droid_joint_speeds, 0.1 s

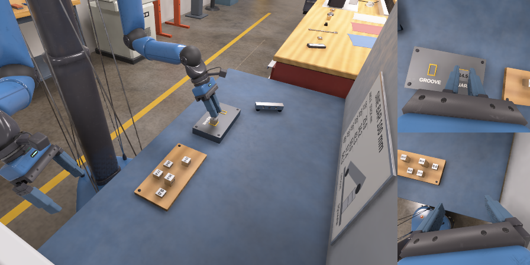R joints 27 3 108 26 -94 122, 504 -322 150, 44 27 -86, 59 -80 5, 94. L joints -1 -5 106 -7 -71 -166, 514 235 87, 50 11 -86, 22 -98 0, 23. Torso joints 838. Base. Camera 937 -380 614, -48 59 -65, 75 66 4

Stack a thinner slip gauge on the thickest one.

[0.01, 0.00, 0.00, 0.00, 0.00, 0.00, 0.00, 0.00, -0.01, -0.07, -0.01, 0.07, 0.01, 1.00, 0.000, 0.000, 0.000, 0.00]
